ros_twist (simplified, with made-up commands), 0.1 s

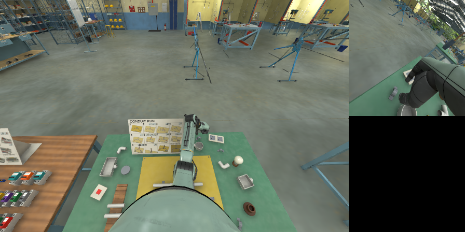R 716 -222 86, 0 0 -100, 37 -93 0, 22, tips 19 27 148, 20 85 150, 8 52 89, -13 48 80. Base. Head 0 45. Camera 111 0 891, 71 0 -71, 0 -100 0

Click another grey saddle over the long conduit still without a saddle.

twist: {linear: {x: 0.010, y: 0.000, z: -0.141}, angular: {x: 0.00, y: 0.00, z: 0.00}}
gripper: {position: 0.022}
thumb: {thumb_x: 0.000, thumb_y: 0.000, thumb_z: 0.000}
index: {index_x: 0.000, index_y: 0.000, index_z: 0.000}
middle: {middle_x: 0.000, middle_y: 0.000, middle_z: 0.000}
ring: {ring_x: 0.000, ring_y: 0.000, ring_z: 0.000}
cmd_vel: {linear: {x: 0.000, y: 0.000}, angular: {z: 0.00}}
head: {pan: 0.00, tilt: 0.00}
